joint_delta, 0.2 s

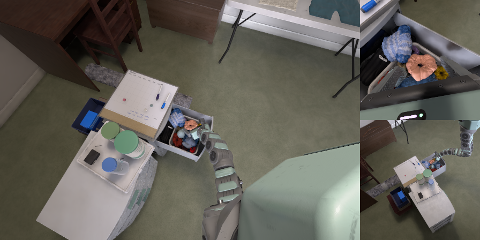R joints 67 -3 13 20 50 -13 142, 238 -416 164, 43 -47 -77, -73 -68 0, 110. Torso joints 356. Base. Camera 233 -54 1173, 9 -35 -93, -97 -24 0

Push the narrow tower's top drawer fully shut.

R533484532524536491533496 B500500500
